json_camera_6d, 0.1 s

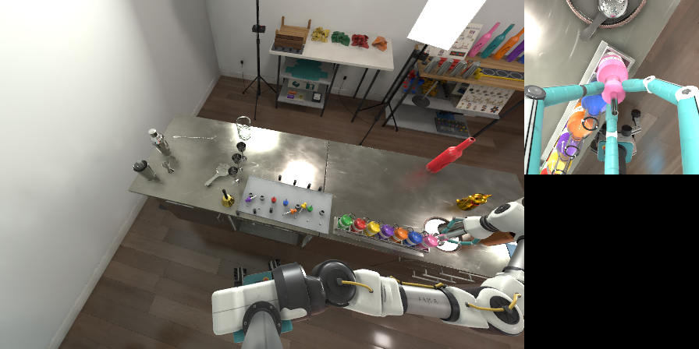R 824 282 911, 0 49 87, -26 84 -48, 23, tips 0 -16 198, 18 11 199, -15 9 198. Base. Camera 1147, -1 -50 -87
{"arm": {"position": [0.824, 0.282, 0.911], "rotation": [0.965, 0.226, -0.134, -0.263, 0.840, -0.476], "gripper": 0.023, "thumb": [0.000, -0.016, 0.198], "index": [0.018, 0.011, 0.199], "middle": [-0.015, 0.009, 0.198]}, "base": [0.000, 0.000, 0.000]}

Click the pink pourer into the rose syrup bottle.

{"arm": {"position": [0.823, 0.281, 0.908], "rotation": [0.965, 0.226, -0.134, -0.263, 0.840, -0.475], "gripper": 0.008, "thumb": [0.000, 0.003, 0.192], "index": [-0.007, -0.004, 0.189], "middle": [0.010, -0.005, 0.188]}, "base": [0.000, 0.000, 0.000]}
